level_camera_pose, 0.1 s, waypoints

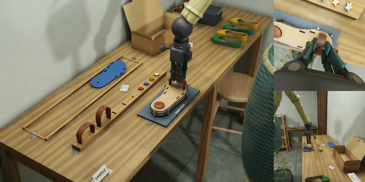R 180 981 1495, -1 100 0, 55 1 83, 23. Base. Camera 1080, 0 58 82, 100 0 0
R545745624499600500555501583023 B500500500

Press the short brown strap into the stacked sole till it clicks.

R545747624499600500555500584014
